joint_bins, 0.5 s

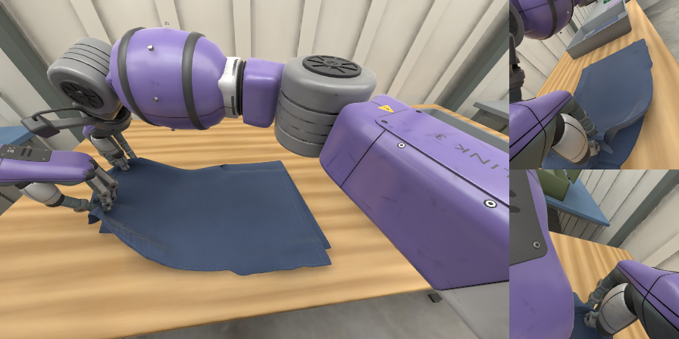R joints 133 -9 -88 68 -104 62 -147, 547 244 890, 0 -1 -100, 67 74 0, 2, tips 17 39 124, 23 55 125, 5 56 124, -13 52 122. L joints 98 82 -48 123 109 -70 -23, 425 241 892, 0 1 -100, -45 89 1, 0, tips 12 -45 122, 18 -59 126, 3 -58 126, -13 -51 123. Torso joints 263. Base. Head -9 43. Camera 210 -12 1150, 72 -11 -68, -15 -99 0

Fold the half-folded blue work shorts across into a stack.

119 120 121 119 122 119 127 0 128 128 128 128 128 128 128 128 128 128 128 128 112 137 121 127 127 146 112 0 128 128 128 128 128 128 128 128 128 128 128 128 128 128 128 128 128 128
